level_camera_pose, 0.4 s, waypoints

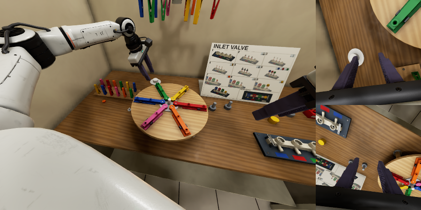R 292 210 175, 8 93 36, -99 12 -10, 50. L -47 322 565, 31 92 23, -31 33 -89, 54. Base. Head 28 46. Camera 444, 0 72 70, 100 0 0
R573552294508593536401512490050 L488581391531592523469533411054 B500500500 E500500

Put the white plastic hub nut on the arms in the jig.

L491588406531591528538516409054
